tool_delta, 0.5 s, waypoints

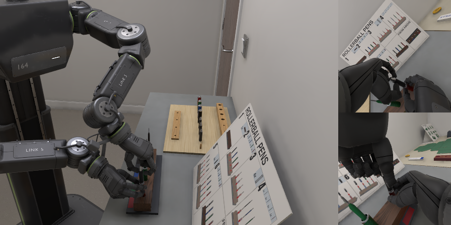R -66 544 590, 80 53 28, 33 0 -94, 7, tips 13 30 104, 20 49 106, 6 51 105, -9 36 47, -18 35 43. L -62 498 592, 7 100 2, -98 7 20, 7, tips 13 -25 90, 18 -51 92, 6 -38 58, -8 -35 52, -18 -34 48. Base. Camera 616, 1 46 89, 100 -2 0

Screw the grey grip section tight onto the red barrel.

R499499499500500500493t500516494i498489496m499492496r500500500l500500500 L500500500500500500493t501485495i500515494m500500499r500500499l500500500 B500500500
